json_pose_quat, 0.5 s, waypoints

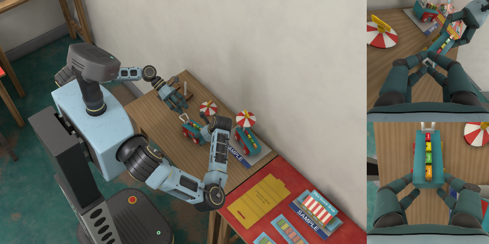R 447 -107 78, 1 43 -90, 100 -3 0, 49, tips 19 -31 130, 19 34 131, -19 27 131, -19 -25 131. L 465 69 86, 17 -88 -43, -71 -41 57, 0, tips 19 5 131, 19 -7 132, -19 -8 131, -19 5 131. Base. Camera -230 -840 1578, 35 46 -81, 78 -63 -2
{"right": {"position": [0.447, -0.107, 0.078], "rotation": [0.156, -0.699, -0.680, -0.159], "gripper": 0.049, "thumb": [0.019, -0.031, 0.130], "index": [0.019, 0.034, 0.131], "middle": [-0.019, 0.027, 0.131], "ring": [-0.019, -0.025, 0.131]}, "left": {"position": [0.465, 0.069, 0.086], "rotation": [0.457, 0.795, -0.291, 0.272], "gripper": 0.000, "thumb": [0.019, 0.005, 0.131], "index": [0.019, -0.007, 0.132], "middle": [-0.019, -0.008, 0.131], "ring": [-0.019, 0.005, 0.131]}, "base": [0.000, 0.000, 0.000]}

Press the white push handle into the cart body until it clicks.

{"right": {"position": [0.447, -0.106, 0.078], "rotation": [0.156, -0.699, -0.680, -0.160], "gripper": 0.034, "thumb": [0.019, 0.000, 0.120], "index": [0.019, -0.014, 0.107], "middle": [-0.019, -0.014, 0.109], "ring": [-0.019, 0.013, 0.109]}, "left": {"position": [0.462, 0.054, 0.077], "rotation": [0.449, 0.761, -0.375, 0.283], "thumb": [0.019, 0.001, 0.130], "index": [0.019, 0.000, 0.129], "middle": [-0.019, -0.003, 0.129], "ring": [-0.019, 0.000, 0.129]}, "base": [0.000, 0.001, 0.000]}
